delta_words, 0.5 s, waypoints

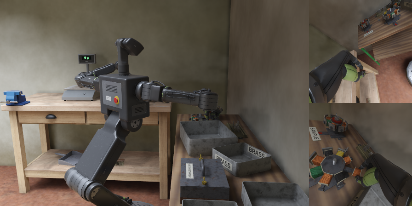R 349 480 1674, -8 98 19, 87 -3 49, 9, tips 15 31 124, 15 63 125, 7 45 63, -10 43 56, -22 41 51. L -157 340 2030, 1 100 0, -98 1 -21, 0, tips 15 -36 124, 16 -58 125, 6 -43 75, -10 -40 66, -21 -39 59. Base. Camera 562, 0 21 98, 100 2 0

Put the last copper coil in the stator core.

R left 3 down 4 away 8 tipaway 6 ccw 9 tipleft 6 close 9t502520493i503479493m500500500r500500500l501499501 L right 0 tipaway 0t500500500i500499501m499500500r500500501l500500500 B500500500
